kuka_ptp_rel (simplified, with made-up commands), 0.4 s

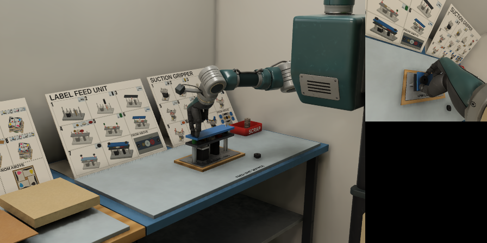R joints 60 23 -78 102 26 -100 97, 545 -8 133, 0 1 -100, 90 -45 0, 12, tips 16 27 124, 15 65 125, 6 44 63, -10 42 56, -22 42 51. Torso joints 769. Base. Camera -529 1175 597, 67 -70 -26, -72 -69 0

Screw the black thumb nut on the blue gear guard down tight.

PTP_REL {A1 5.09, A2 12.31, A3 -5.09, A4 2.77, A5 14.01, A6 35.77, A7 -41.65}
GRIP(19.8)
SET_thumb({thumb_x 0.3, thumb_y -5.0, thumb_z 0.1})
SET_index({index_x -0.1, index_y 5.4, index_z 0.1})
SET_middle({middle_x 0.0, middle_y -2.1, middle_z 5.7})
SET_ring({ring_x 0.4, ring_y -1.6, ring_z 4.1})
SET_little({little_x 0.1, little_y -2.2, little_z 3.7})
SET_torso({t1 1.0})
